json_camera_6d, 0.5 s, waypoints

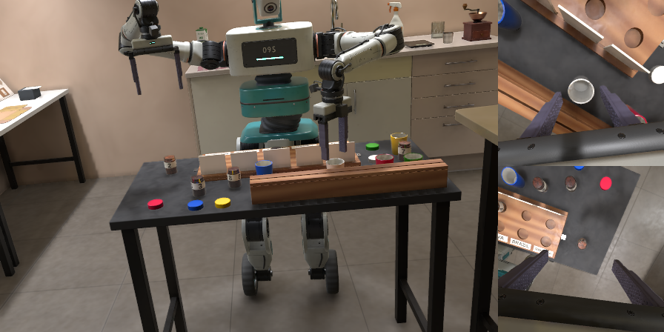R -299 -263 1642, 10 93 36, -98 16 -13, 128. L 269 -44 1537, 10 92 37, 75 -31 59, 76. Base. Camera 642, -10 -93 -36
{"right": {"position": [-0.299, -0.263, 1.642], "rotation": [0.183, 0.340, -0.923, -0.978, 0.159, -0.135], "gripper": 0.128}, "left": {"position": [0.269, -0.044, 1.537], "rotation": [-0.659, -0.218, 0.720, 0.746, -0.312, 0.588], "gripper": 0.076}, "base": [0.000, 0.000, 0.000]}

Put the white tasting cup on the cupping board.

{"right": {"position": [-0.300, -0.262, 1.643], "rotation": [0.183, 0.340, -0.922, -0.978, 0.160, -0.135], "gripper": 0.128}, "left": {"position": [0.273, -0.004, 1.551], "rotation": [-0.661, -0.212, 0.720, 0.744, -0.314, 0.590], "gripper": 0.076}, "base": [0.000, 0.000, 0.000]}
